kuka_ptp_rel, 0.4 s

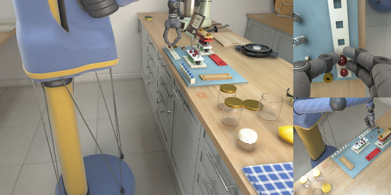R joints 107 -5 -116 91 -62 16 31, 693 236 992, 1 0 -100, -91 42 -1, 7, tips 0 -16 175, 15 10 176, -15 17 178. Torso joints 777. Base. Camera -199 -1279 1518, 36 80 -48, 91 -42 0

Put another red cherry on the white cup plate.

PTP_REL {A1 4.88, A2 10.53, A3 1.13, A4 12.51, A5 -0.94, A6 -0.23, A7 1.35}
GRIP(0.3)
SET_torso({t1 -2.1})
